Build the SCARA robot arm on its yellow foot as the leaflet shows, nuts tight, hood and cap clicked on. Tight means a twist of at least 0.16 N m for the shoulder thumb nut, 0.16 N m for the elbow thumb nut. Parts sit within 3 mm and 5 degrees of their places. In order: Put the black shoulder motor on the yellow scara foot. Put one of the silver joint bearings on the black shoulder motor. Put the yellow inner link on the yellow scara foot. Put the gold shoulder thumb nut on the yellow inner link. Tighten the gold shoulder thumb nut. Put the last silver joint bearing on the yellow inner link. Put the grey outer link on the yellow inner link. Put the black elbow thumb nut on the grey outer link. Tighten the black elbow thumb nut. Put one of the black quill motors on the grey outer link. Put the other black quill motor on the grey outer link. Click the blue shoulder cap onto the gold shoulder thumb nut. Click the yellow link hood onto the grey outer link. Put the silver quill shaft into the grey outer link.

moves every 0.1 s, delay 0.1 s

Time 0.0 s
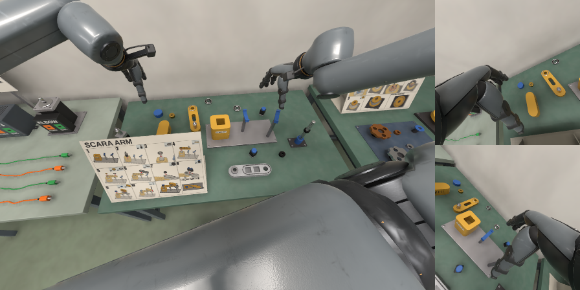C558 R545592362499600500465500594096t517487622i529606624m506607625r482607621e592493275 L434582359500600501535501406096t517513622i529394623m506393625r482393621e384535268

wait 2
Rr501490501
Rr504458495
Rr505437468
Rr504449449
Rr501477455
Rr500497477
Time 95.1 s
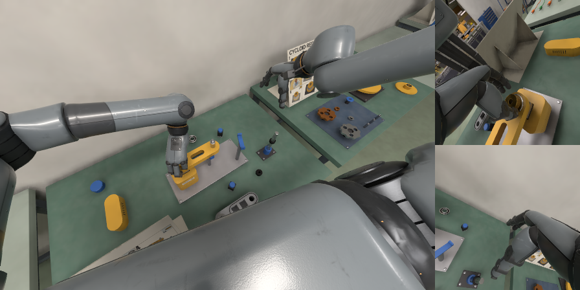C558 R546591362499600500465500594096t517487622i529606623m506607625r487540567e591492275 L462630311500600500501500600050t517489624i526423625m506423625r487460566e403552285

L510500477500492500500t500493500
L497499477499492500500t501490499
L485499481499491500500t503488499e481495486
L478500492500491499500t505490499
R497499500 L475500505500490500500t508495500
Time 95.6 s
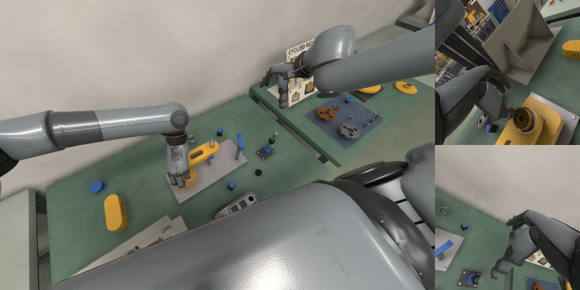C558 R545591362499600500465500594096t517487622i529606623m506607625r487540567e590492275 L461630303500600500488500599041t513480623i526423625m506423625r487460566e397552282

L484501517499490500500
L499501524499491500500t502503501
L513500522500492500500t499505501
L521499515500492500500t497506501
L525499505501492500500e510501508
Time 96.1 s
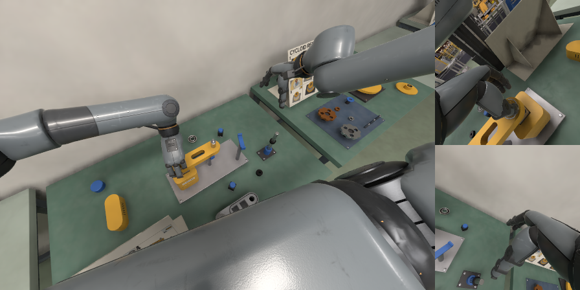C558 R545591362499600500465500594096t517487622i529606623m506607625r487540567e591492275 L459630311500600499471501596042t522481624i526423625m506423625r487460566e396552280

R501500499 L526500493500492500500t493501500e505500504
L519500484500492500500t494496499e497498498
L508500477500492500500t497493499
L495499477500491500500t500491499
L483500481500491499500t504491500
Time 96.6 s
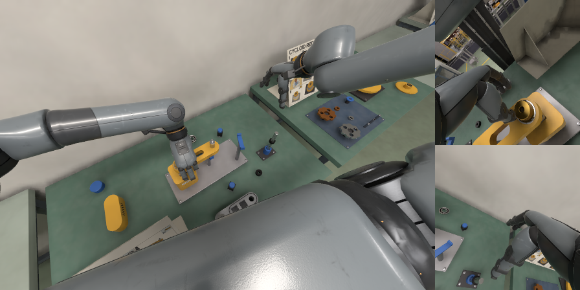C558 R545591362499600500465500594096t517487622i529606623m506607625r487540567e591491275 L467630306500600500457500590049t510488623i526423625m506423625r487460566e396552280

L476500493500491500500t508493501
R496499500 L475501508500491500500t508499501
L485502519499491500500t506504501
L499501525499491500500t503506501
R503501501 L514500523500491500500t501507501
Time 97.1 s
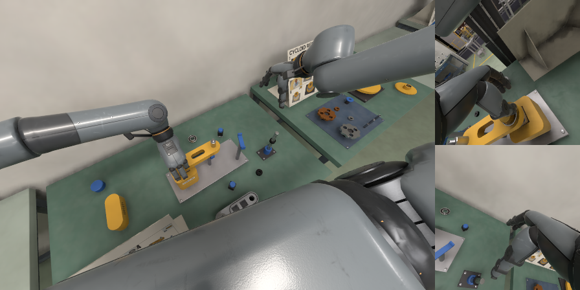C558 R545591362500600500465500594096t517487622i529606623m506607625r487540567e592492275 L460630310500600499442501581038t521478623i526423625m506423625r487460566e391552275

L522499517500491500500t498507501e512500512
L526499504500492500500t495503500e509499509
L525500492500492500500t495498499
L517500482500492500500t496494499
L505500476500492499500t499491499
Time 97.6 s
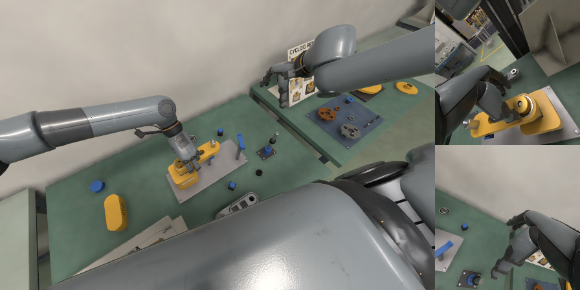C558 R545591362499600500465500594096t517487622i529606623m506607625r487540567e591491274 L470630311500600500430500571052t513492623i526423625m506423625r487460566e393552277

L492499477500491499500t503489500
L481500482500491500500t506491500
R497499499 L475500493499491501500t510496501
L476501509500490500500t508504501
R497500501 L486501522500490500500t505508501e498497498
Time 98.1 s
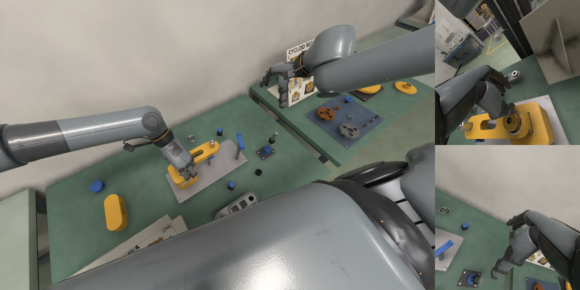C558 R545591362499600500465500594096t517487622i529606623m506607625r487540567e591491276 L464630306500600500421500561034t517473622i526423625m506422625r487460566e386551271

L499501527500491500500t502510501
R503501502 L513500524500492500500t499509501
L523500516500492500500t496506501
R502500499 L525499503500492500500t495501500
L522499490500492500500t496497500
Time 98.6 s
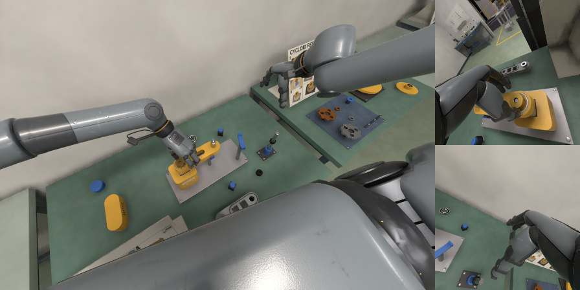C558 R546591362499600500465500594096t517487622i529606623m506607625r487540567e591491275 L467630316500600500412500547051t520491624i526423625m506422625r487460566e388551272

L514499481500492500500t498492500
L504500475500491500500t501489500e488491487
L492500477500491500500t505489500
R499498498 L481500481499491500500t511489501
R498498497 L477500489498490500500t515490501
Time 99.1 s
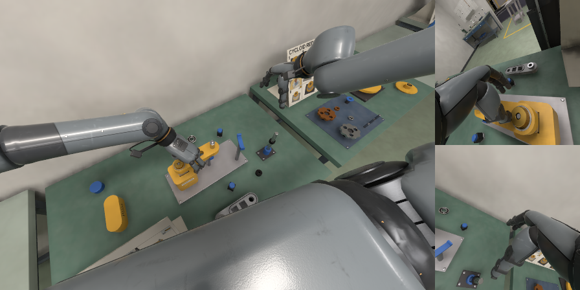C559 R545592362499600500465500594096t517487622i529606623m506607625r487540567e591492274 L469630310500600502406500534046t501485622i526423625m506422625r487460566e385549268

R496497495 L477500499498489500500t521495502
L482500507498488501500t524502503
R495496495 L491502512499488501500t524508503
L505504511499489500500t522509503e505498508
L518506508498490500500t517507501e509499513
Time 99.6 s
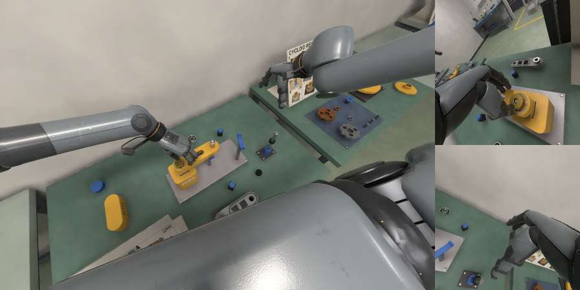C558 R545591362500600500465500594096t517487622i529606623m506607625r487540567e592492276 L465629319500600502401500516039t519479623i526423625m506422625r487460566e384548268

R504501502 L523506500498491500500t511506501e507501509
R504501501 L522507488499492500500t507501500e501499502
R503500499 L514506478499492499500t507493500
L505506470498491498500t506484500
L494505471498492497500t508478500
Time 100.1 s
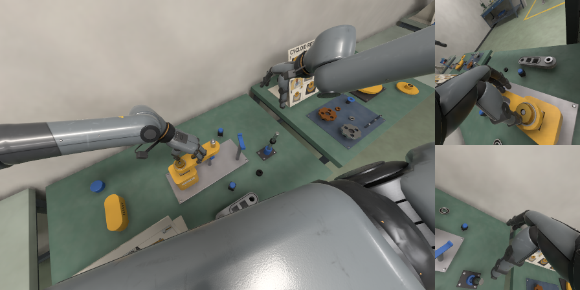C558 R546591362499600500465500594096t517487622i529606623m506607625r487540567e591491274 L471629316497600502400497503063t519502623i526423625m506422625r487460566e385545268

L485505480t506473500
R501500499 L482506496t504475499
L484502514t495494499
R498501503 L491501521t492504500
L500500524t492510501e507501512
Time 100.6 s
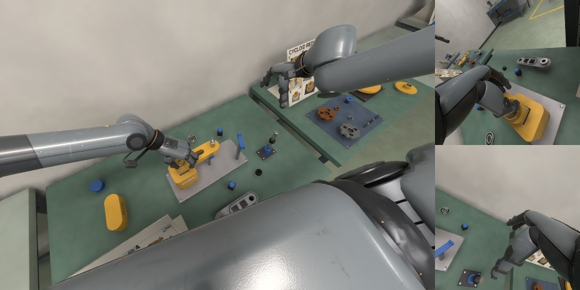C558 R546591362499600500465500594096t517487622i529606623m506607625r487540567e591491275 L464630314500600499400500498036t528475623i526423625m506422625r487460566e380545262

L511499522t490507501
L522500513t491499500
L525500499500500500500t491495499
L522499485t494492499
L511499476t499492499
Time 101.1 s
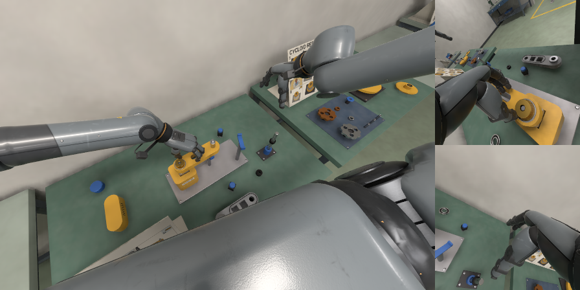C558 R545591362499600500465500594096t517487622i529606623m506607625r487540567e591492274 L471630318500600500400500497047t510486623i526423625m506422625r487460566e384546268

L498499473t503495500
L487500477t506497501
R498499499 L477500486t507504502e488493482
L475501501t507509502e492495488
L478503515t506516503e498499497
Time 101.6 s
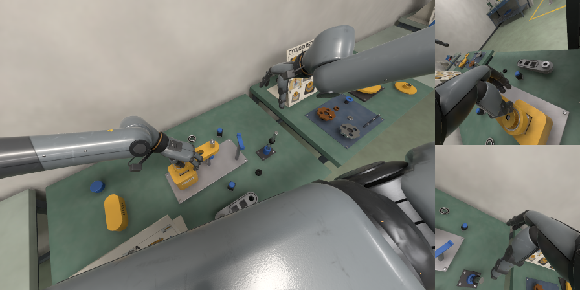C558 R545591362499600500465500594096t517487622i529606623m506607625r487540567e591492276 L467630311501600500400501498028t515468621i526423625m506422625r487460566e380545264

L481503518t502522503
R498501503 L483504513t495523502
R499502503 L484505509t490526502
R499501502 Lt492514500
Lt497498500
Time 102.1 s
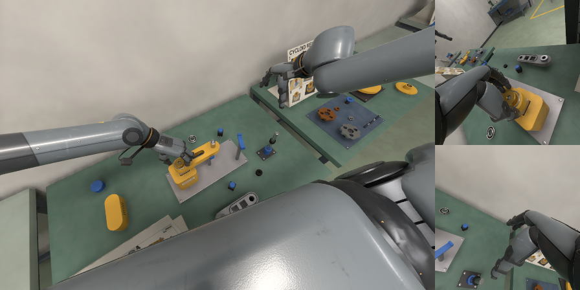C558 R545591362499600500465500594096t517487622i529606623m506607625r487540567e592492275 L460631315500600500400500497052t519491624i526423625m506422625r487460566e380545260

Lt499492500
L502498498t500491500
hold
Li500504500m500504500
Lt500495500i499505500m500506500
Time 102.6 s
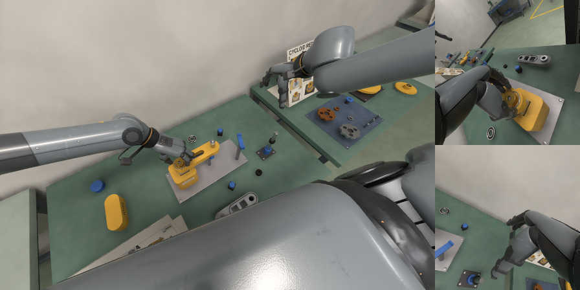C558 R545591362499600500465500594096t517487622i529606623m506607625r487540567e591492275 L460630315500600500400500497045t517484624i526424625m506423625r487460566e379545261

Li499505500
Lt500495500i499506500m500506500
Lt500496500i499506500m500506500
Lt500495500i499506500m500506500
Lt500495500i500501500m500501500
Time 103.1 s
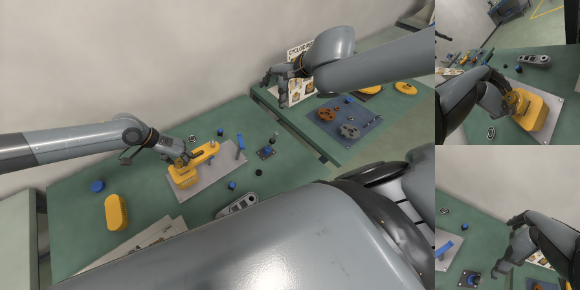C558 R545591362499600500465500594096t517487622i529606623m506607625r487540567e591492275 L460630315500600500400500497030t517478624i525432625m506431625r487460566e379545261

Lt500499499i500502499m500502499
Lt501484496i499510497m500509496r500499499
Lt503470490i498518494m500517493r500500497
Lt504461484i498523492m500521491
Lr500500497
Lr500500497
Lr500500497
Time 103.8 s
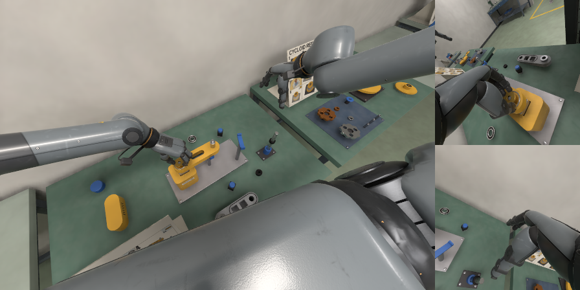C558 R545591362499600500465500594096t517487622i529606623m506607625r487540567e592492275 L460631315500600500400500497024t517474623i525433625m506434624r487460563e379545261

Li498523492m500520491r500500497
L499500500500501500500
L500500500500505500500r500499497
L501500500500508500500
L501500500500510499500
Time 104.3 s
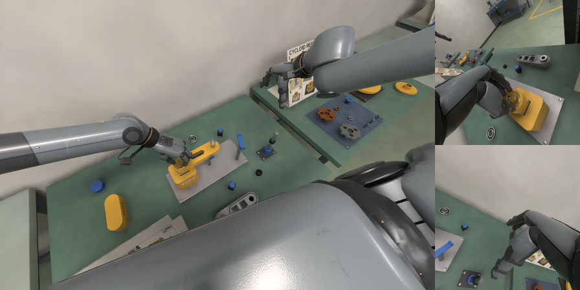C558 R545591362499600500465500594096t517487622i529606623m506607625r487540567e591492275 L460630315500600500400500500024t517474623i525433625m506434625r487459559e379545261

L500500500500512499500r500499499
L500500499500514500500
L500500499500514500500
L500500499500514500500
L500500499500514500500
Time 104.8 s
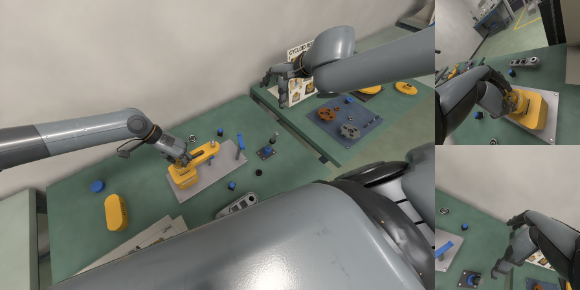C558 R545591362499600500465500594096t517487622i529606623m506607625r487540567e592492275 L460630315500600500402500521024t519474623i525433625m506434624r487458557e382548264

L500500499500511500500e505500508
L500500499500508499500
L500500499500507499500
L500500499500507500500
L500500499500506500500t500462484r500499499
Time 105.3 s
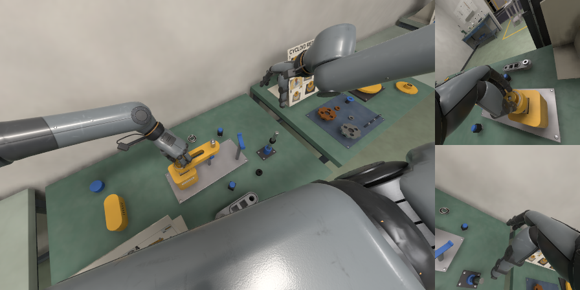C558 R545590362499600500465500594096t517487622i529606623m506607625r487540567e590491275 L460630315500600500408500539024t520475623i525433625m506434624r487458557e384548268

L500500499500506500500
L500500500500499500500
hold
hold
hold
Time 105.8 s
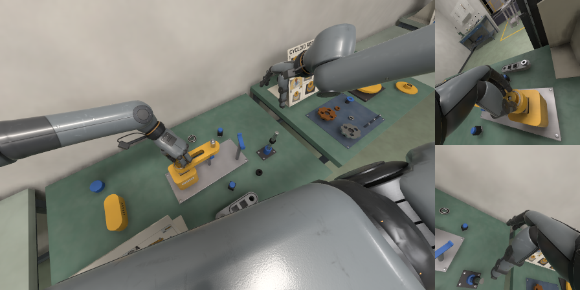C558 R545590362499600500465500594096t517487622i529606623m506607625r487540567e591491275 L460630315500600500408500540024t520475623i525433625m506435624r486457556e385548269

Lt498462484m500518492
hold
Re510508499
Re521517498
R501500500e525521498
Re524522498
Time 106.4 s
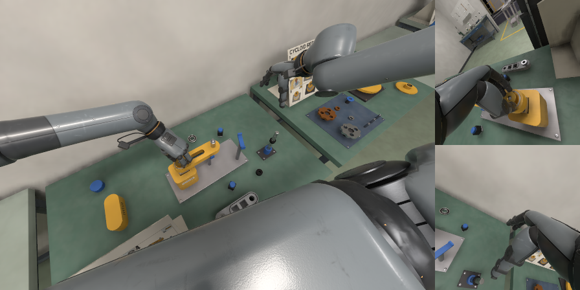C558 R545590362499600500465500594096t517487622i529606623m506607625r487540567e598497274 L460630315500600500408500540024t518475623i525433625m506434625r486457556e385548268

Re521522498
R500500499e518521498
Re515519499
Re513518500
Re511517500
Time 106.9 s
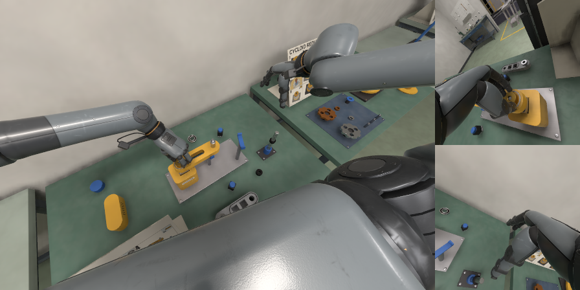C558 R545590362499600500465499594096t517487622i529606623m506607625r487540567e605506273 L460630315500600500408500540024t518475623i525433625m506434625r486457556e384548268

Re509515500
Re508514500
Re507513500
hold
Re503506500 Lt498463483
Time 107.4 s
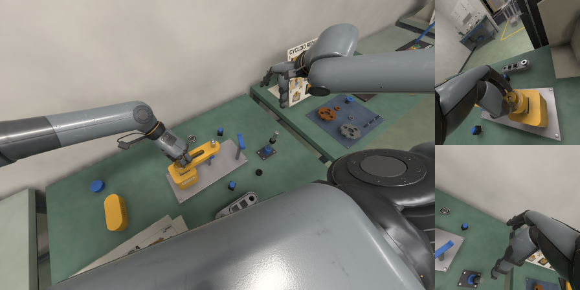C558 R545590362500600500464499593096t517487622i529606623m506607625r487540567e610514273 L460630315500600500408500540025t518475623i525433625m506434625r486457556e384548268

hold
hold
L499502498t510466486i498524492m500520491
hold
R494504501500498500500t500505502i499495501m500494500 L498503499t509472489i498519494m500515493r500500501
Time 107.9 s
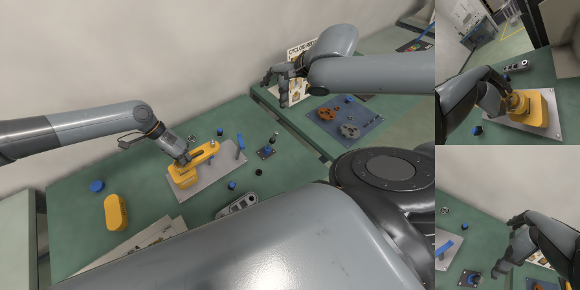C558 R545590362500600500464499593096t517487622i529606623m506607625r487540567e611515273 L460629316500600501408500540013t511467621i525436624m506438624r486457556e384548269

R486512501500493500500t500511502i499489501m500489500 L498503500t507489497i500502499m500502497r500502504
R476521502500488500500t500511502i499489501m500488500 L499502500t505510502i501487501m500488500r500504507
R467528503500484500500t500510500i499489500m500488500 Lt504517502i502482501m500483501r500501506
R462532504500481500500t500503500i500495500m500495500 L499499499t505521502i502481501m500484501r500500506
R460533504500480500500t500503500i500496500m500496500 L498495499t504521501i501491500m500492500r500500504
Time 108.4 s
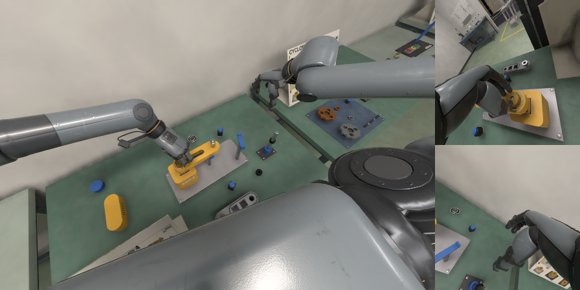C558 R536599363500600500450500587078t517499624i528593625m506594625r487540567e611520283 L461628316500600501409500541024t514470622i526430625m506429624r487460562e385548269

R459534504500480500500t500501500i500501500m500499500 L497486500i500498500m500498500
R459534504500480500500t500509500i500496500m500496499r500501498 L495474499t500501500
R460533503500480500500t500501500i500499500m500499500r500501500 L483474497t499496500i500501500e491484487
R461533503500480501500t500503500i500498500m500498500 L463485493e485486476
R460533503500480501500t500499500i500501500m500501501r500500501 L449494491e483492471
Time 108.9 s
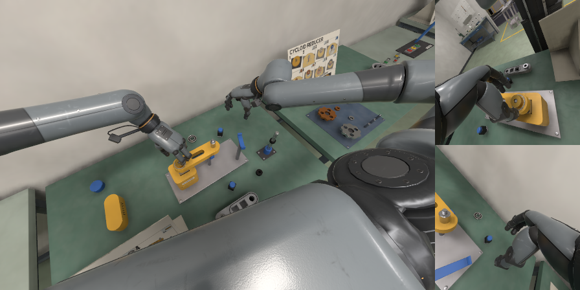C558 R515617365500600499422501562066t517506624i527588625m506588624r487541566e605536304 L457620315500600500409500541049t518487623i526421625m506422625r487460566e382543265

R459533504501480500500 L444497490e484495469
R459533504501480500500 L443498490e487492470
R460534503500480500500 L444499490
R461533504500481501500 L446498491
R462533504500481501500 L447498491
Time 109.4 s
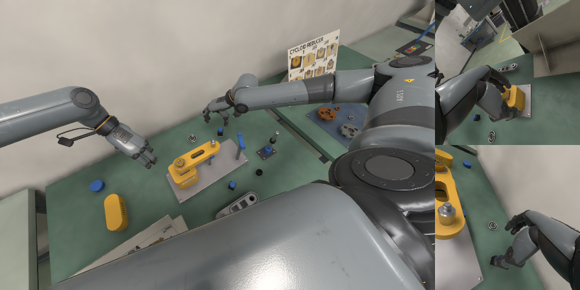C558 R491637367500600499403501525068t517505624i527589625m506590625r487541567e584554324 L426617309501600501409500541047t517485623i526422625m506422625r487460566e373538245

R461533504501480500500 L453498492
R460533504501479500500 L462499493
R461532504501480500500 L476499496
R462532503501481501500 L490500498e500497499
R469530502500483501500 Le501496503
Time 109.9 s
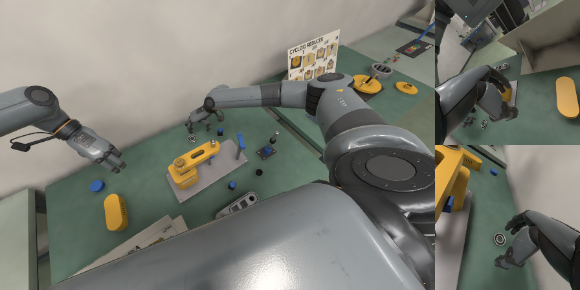C558 R472653369501600499400501492068t517505624i527589625m506590625r487541567e564567330 L407616305501600500409501541047t517485623i526422625m506422625r487460566e372537239

R479525502500487500500
R490517502501492500500 L501499500
R497507501
R500501500501499500500
R501499500
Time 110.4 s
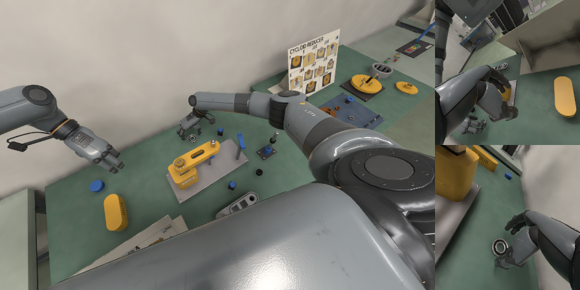C558 R462664369500600499404500472068t517505624i527589625m506590625r487541567e545576328 L406616305500600500409500541047t517485623i526422625m506422625r487460566e372536239

hold
hold
hold
hold
R500500500t500501500i500498500m500497500
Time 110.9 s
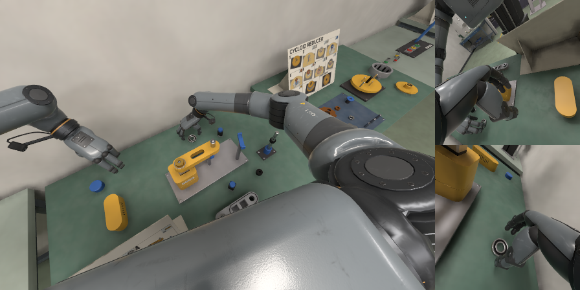C558 R462664369500600500404500472068t517505624i527589625m506590625r487541567e545576328 L406616305500600500409500541047t517485623i526422625m506422625r487460566e372536239

R499502501t500503500i500496500m500495500
R498503502i500496500
R498504502t500503500i500497500
R499505501t500500499i500499500e494500499
R499506499t500507500i500496500m500495499r500500498e495500499
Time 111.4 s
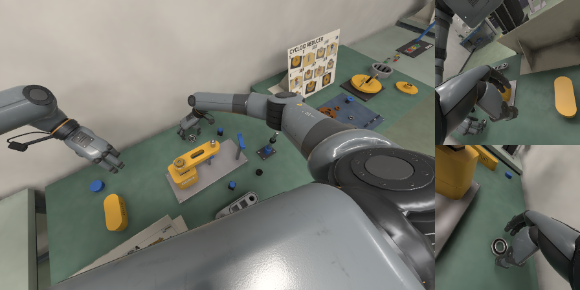C558 R461665370500600500404500472060t517508624i527585625m506585625r487541567e543577328 L406616305500600500409500541047t517485623i526422625m506422625r487460566e372536239

R500505500t500501500i500499500m500499500r500499500e496502498
R500506500e496503497
R500506500m500502500r500500501
R500506499i500501500
R501506500
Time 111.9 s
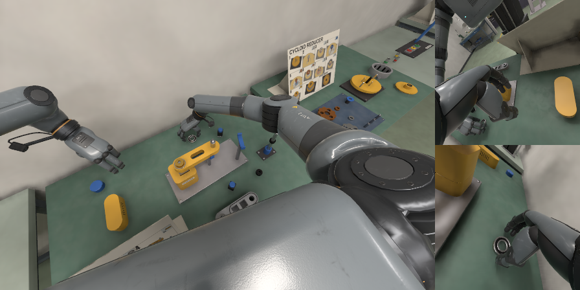C558 R461669370500600500404500472058t517509624i527583625m506584625r487540567e540579327 L406616305500600500409500541047t517485623i526422625m506422625r487460566e372536239

R501506500
R500505500
R500505500
R500506500
R500500500
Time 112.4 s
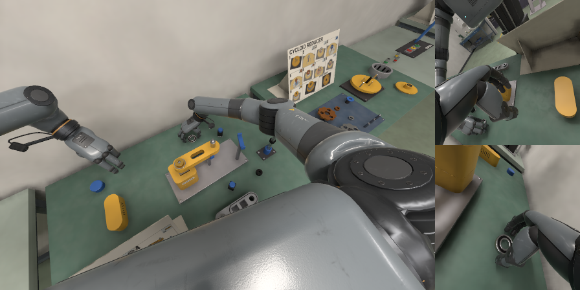C558 R461671370500600500404500472058t517509624i527584625m506583624r487540567e538580326 L406616305500600500409500541047t517485623i526422625m506422625r487460566e372536239

hold
hold
hold
hold
hold
Rt500501500i500499500m500499500
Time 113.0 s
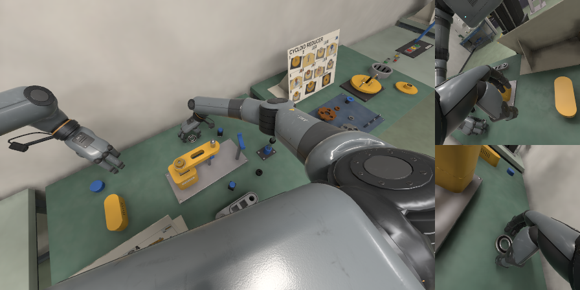C558 R461671370500600500404500472058t517509624i527584625m506584624r487540567e538580326 L406616305500600500409500541047t517485623i526422625m506422625r487460566e372536239

Rt500505500i500495500m500495500
hold
Rt500504500i500495500m500495500
Rt500504500i500495500m500495500
Ri500495500m500495500
Rt500504500i500495500m500495500
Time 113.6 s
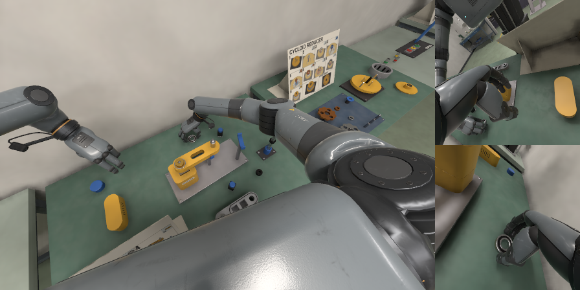C558 R461671370500600500404500472048t517513624i526577625m506578624r487540567e538580326 L406616305500600500409500541047t517485623i526422625m506422625r487460566e372536239

Rt500504500i499495500m500495500
Rt500499500i500499500m500495500
Rt500502500i500498500m500499500
Rt500508499i500496499m500498499r500500499
Rt501515498i500494499m500497499r500500497
Rt501517497i499492498m500494498
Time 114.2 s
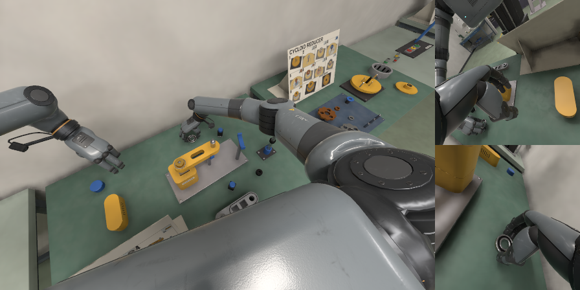C558 R461671370500600500404500472042t517515624i526574625m506573624r487540566e538580326 L406616305500600500409500541047t517485623i526422625m506422625r487460566e372536239

R500493500r500500497
R500484500500499500500i499491498m500492498r500500497
R500470500500498501500r500500497
R500459500500497501500r500500497
R500451500500496500500e519474511
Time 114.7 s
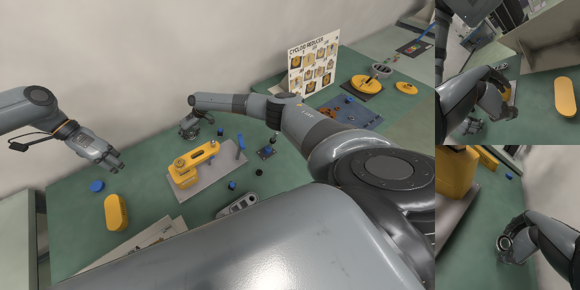C558 R461662370500600500405500470040t517516623i526573624m506572624r487540561e543577327 L406616305500600500409500541047t517485623i526422625m506422625r487460566e372536239

R500449500500496500500t501516498m500493498r500500497e516472511
R500448499500496500500
R501448499499496500500
R504449496499496500500r500501499
R508450491499496500500e519475503
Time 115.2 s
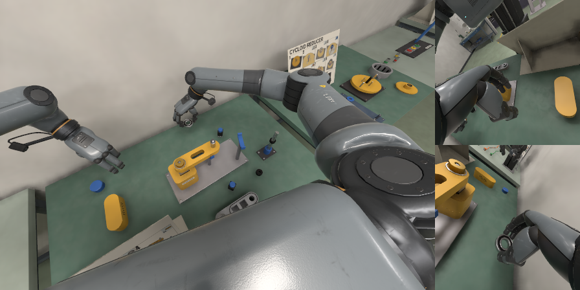C558 R462635370500600500407500463040t517516624i526573624m506572624r487540558e552564332 L407616305500600500409500541047t517485623i526422625m506422625r487460566e372536239

R514455483500496500500e525475501
R520460476500495500500r500501499e532477497
R526472470499495500500e535483493
R530482466499496500500e538484489
R533491463499496499500
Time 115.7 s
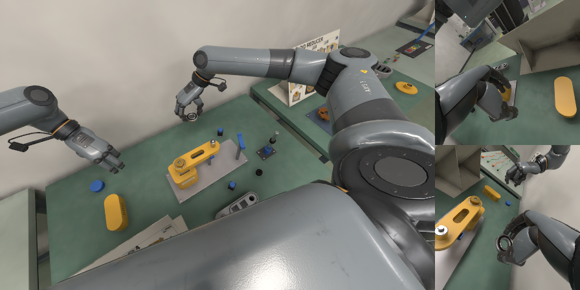C558 R472615358499600501410500456040t517516624i526573624m506572624r487542557e568552332 L406616305500600500409500541047t517485623i526422625m506422625r487460566e372536239

R534497461499496499500
R534500461499496500500
R532501463499496500500
R525505471499497500500
R516510482499498500500
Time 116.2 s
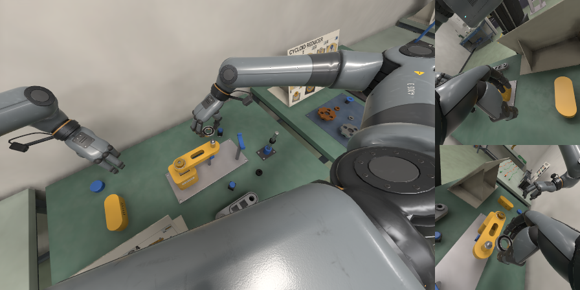C558 R490615337500600501414500449040t517516624i526573624m506572624r487542557e590545321 L406617305500600500409500541047t517485623i526422625m506422625r487460566e372536240

R508510491
hold
hold
R500499500500499500500
R500499499t503516497i499491499r500501500
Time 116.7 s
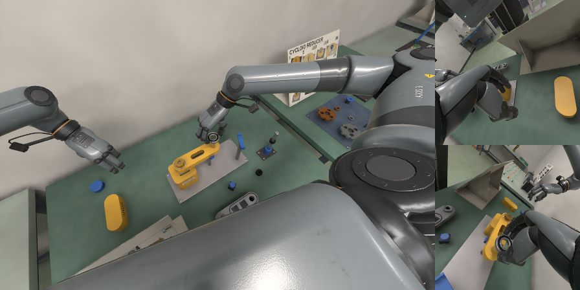C558 R492617335500600500414500448040t517516624i526573624m506572624r487542557e591546319 L406617305500600500409500541047t517485623i526422625m506422625r487460566e372536239

hold
hold
hold
R499501501500500499500
R498503501
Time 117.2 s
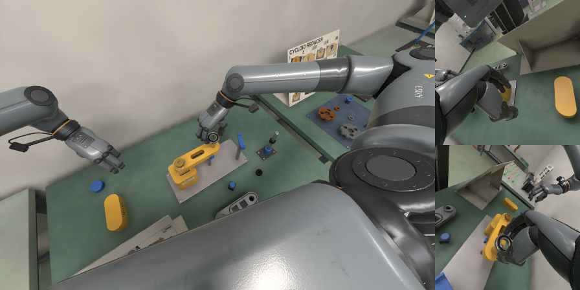C558 R492617335500600500415500448040t518517624i526574625m506572624r486543557e591546319 L406617305500600500409500541047t517485623i526422625m506422625r487460566e372536239

R499505501t500515498
R500505500
R500505499
R500506499501500500500
R500506500
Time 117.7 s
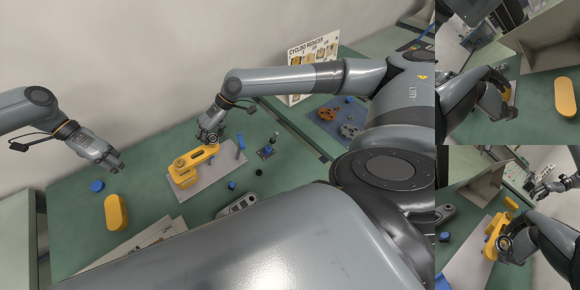C558 R492620335500600500415500448040t517516624i526573625m506572624r486543557e590547320 L406617305500600500409500541047t517485623i526422625m506422625r487460566e372536239

R500505500
R500505500e499499501
R500505500
R500505500
R500506499
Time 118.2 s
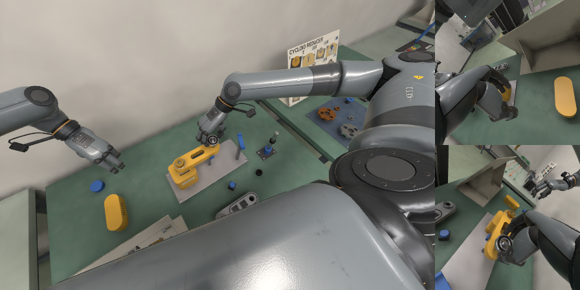C558 R492623335500600501415501448040t517516624i526573625m506572624r486543557e590548320 L406617305500600500409500541047t517485623i526422625m506422625r487460566e372536239

R500506500
R500505500
R500505500
R500505500
R500505500
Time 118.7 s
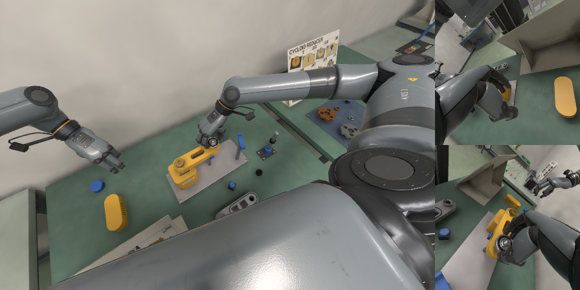C558 R492627335501600501415501448040t517516624i526573625m506572624r486543557e589550321 L406617305500600500409500541047t517485623i526422625m506422625r487460566e372536239

R500505500
R500506500
R500506500
R501505500
R501505500
